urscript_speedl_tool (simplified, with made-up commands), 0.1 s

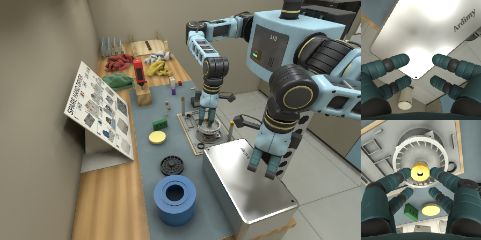R 84 478 608, -10 99 1, -11 0 -99, 26, tips 18 -21 131, 19 21 131, -19 21 131, -19 -21 131. L 194 396 311, 0 100 1, 53 0 85, 28, tips 19 22 110, 19 -22 109, -19 -22 109, -19 22 109. Base. Camera 1440, -2 62 79, 100 3 0

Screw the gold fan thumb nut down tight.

right: speedl(in_tool([0.000, 0.000, 0.000, 0.00, 0.00, 0.00]), a=5)
right: rq_move(200)
right: set_thumb([0.000, -0.018, 0.010])
right: set_index([0.000, 0.041, 0.015])
right: set_middle([0.000, 0.016, 0.018])
right: set_ring([0.000, -0.014, 0.018])
left: speedl(in_tool([0.000, 0.000, 0.000, 0.00, 0.00, 0.00]), a=5)
left: rq_move(191)
left: set_thumb([0.000, 0.000, 0.000])
left: set_index([0.000, 0.000, 0.000])
left: set_middle([0.000, 0.000, 0.000])
left: set_ring([0.000, 0.000, 0.000])
set_base([0.000, 0.000, 0.00])
